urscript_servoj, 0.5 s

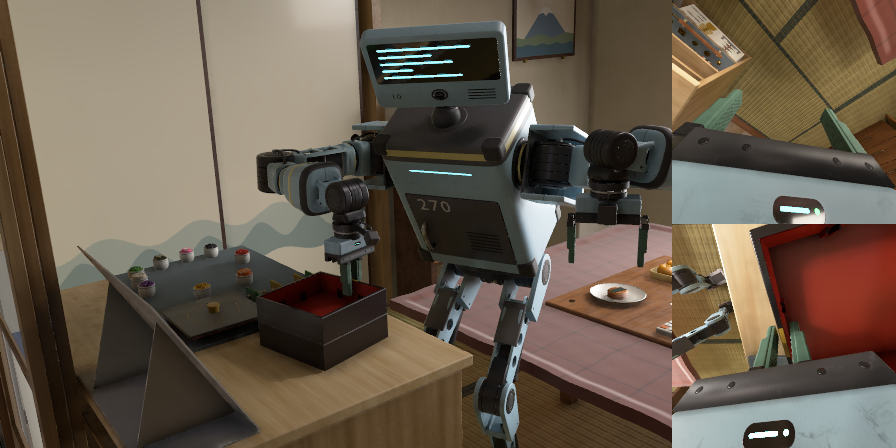R joints 124 20 -93 96 -89 87 -7, 504 -47 91, 0 0 -100, 99 -12 0, 18. L joints 140 92 -90 125 -80 105 -132, 355 445 188, 0 0 -100, -25 97 0, 110. Torso joints 333. Base. Camera 1615 773 613, -77 -59 -26, -59 80 -6
servoj([2.1595, 0.3472, -1.6227, 1.6741, -1.5535, 1.5268, -0.1287]) # right
rq_move(214) # right
servoj([2.4510, 1.6083, -1.5728, 2.1802, -1.4000, 1.8364, -2.2970]) # left
rq_move(0) # left
set_torso([0.333])
set_base([0.000, 0.000, 0.0000])

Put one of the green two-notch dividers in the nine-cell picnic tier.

servoj([2.2623, 0.4585, -1.5307, 1.8053, -1.4334, 1.6393, -0.0615]) # right
rq_move(195) # right
servoj([2.4514, 1.6070, -1.5723, 2.1812, -1.3994, 1.8370, -2.2947]) # left
